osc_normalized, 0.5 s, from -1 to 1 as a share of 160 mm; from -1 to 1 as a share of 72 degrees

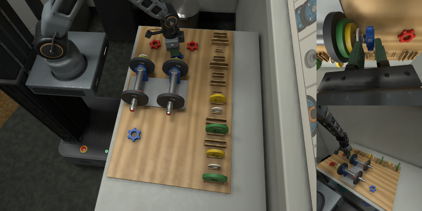R 501 126 139, 13 -3 -99, -9 99 -5, 25. Base. Camera 575 -585 1006, -12 45 -89, 99 12 -7

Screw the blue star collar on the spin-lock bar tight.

[-0.026, 0.108, 0.150, -0.180, 0.180, 0.450, -0.41, 0.000, 0.000, 0.000]
